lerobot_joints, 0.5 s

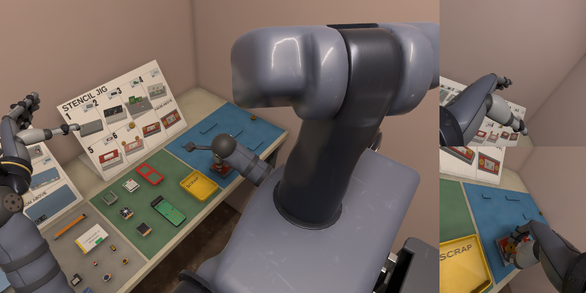R joints 0 13 -6 119 -19 -97 55, 447 -311 49, 0 0 -100, 62 -79 0, 19, tips 15 29 124, 24 64 125, 6 63 125, -10 43 56, -22 42 51. L joints 32 13 -4 113 60 -52 51, 587 74 441, 18 -98 -9, -95 -15 -29, 96, tips 15 12 123, 21 -106 124, 4 -106 125, -13 -107 122, -28 -104 102. Torso joints 796. Base. Camera -1 225 824, 46 -55 -70, -77 -64 0
{"right_j1.pos": 0.1, "right_j2.pos": 12.9, "right_j3.pos": -6.1, "right_j4.pos": 118.7, "right_j5.pos": -19.1, "right_j6.pos": -97.4, "right_j7.pos": 54.6, "right_grip.pos": 20, "right_thumb_x.pos": 14.6, "right_thumb_y.pos": 29.4, "right_thumb_z.pos": 124.2, "right_index_x.pos": 23.7, "right_index_y.pos": 64.3, "right_index_z.pos": 124.8, "right_middle_x.pos": 5.7, "right_middle_y.pos": 63.2, "right_middle_z.pos": 125.4, "right_ring_x.pos": -10.4, "right_ring_y.pos": 42.7, "right_ring_z.pos": 56.1, "right_little_x.pos": -21.9, "right_little_y.pos": 41.8, "right_little_z.pos": 51.1, "left_j1.pos": 31.8, "left_j2.pos": 12.7, "left_j3.pos": -4.4, "left_j4.pos": 112.6, "left_j5.pos": 60.1, "left_j6.pos": -52.4, "left_j7.pos": 51.1, "left_grip.pos": 100, "left_thumb_x.pos": 15.0, "left_thumb_y.pos": 12.0, "left_thumb_z.pos": 123.1, "left_index_x.pos": 21.1, "left_index_y.pos": -105.7, "left_index_z.pos": 124.2, "left_middle_x.pos": 4.0, "left_middle_y.pos": -106.2, "left_middle_z.pos": 125.3, "left_ring_x.pos": -12.6, "left_ring_y.pos": -106.9, "left_ring_z.pos": 121.5, "left_little_x.pos": -28.1, "left_little_y.pos": -104.4, "left_little_z.pos": 102.2, "t1.pos": 796.3, "forward.pos": 0.0, "left.pos": 0.0, "turn_left.pos": 0.0}

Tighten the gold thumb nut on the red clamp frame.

{"right_j1.pos": -6.7, "right_j2.pos": 30.2, "right_j3.pos": -2.7, "right_j4.pos": 121.6, "right_j5.pos": 13.9, "right_j6.pos": -77.0, "right_j7.pos": 28.5, "right_grip.pos": 35, "right_thumb_x.pos": 14.2, "right_thumb_y.pos": 22.6, "right_thumb_z.pos": 124.2, "right_index_x.pos": 23.6, "right_index_y.pos": 70.1, "right_index_z.pos": 124.8, "right_middle_x.pos": 5.7, "right_middle_y.pos": 72.0, "right_middle_z.pos": 125.5, "right_ring_x.pos": -10.4, "right_ring_y.pos": 41.7, "right_ring_z.pos": 60.1, "right_little_x.pos": -21.9, "right_little_y.pos": 40.8, "right_little_z.pos": 54.1, "left_j1.pos": 31.9, "left_j2.pos": 12.6, "left_j3.pos": -4.5, "left_j4.pos": 112.6, "left_j5.pos": 60.1, "left_j6.pos": -52.4, "left_j7.pos": 51.1, "left_grip.pos": 100, "left_thumb_x.pos": 15.0, "left_thumb_y.pos": 12.0, "left_thumb_z.pos": 123.1, "left_index_x.pos": 21.1, "left_index_y.pos": -105.6, "left_index_z.pos": 124.2, "left_middle_x.pos": 4.0, "left_middle_y.pos": -106.2, "left_middle_z.pos": 125.3, "left_ring_x.pos": -12.6, "left_ring_y.pos": -106.9, "left_ring_z.pos": 121.5, "left_little_x.pos": -28.1, "left_little_y.pos": -104.4, "left_little_z.pos": 102.2, "t1.pos": 796.3, "forward.pos": 0.0, "left.pos": 0.0, "turn_left.pos": 0.0}
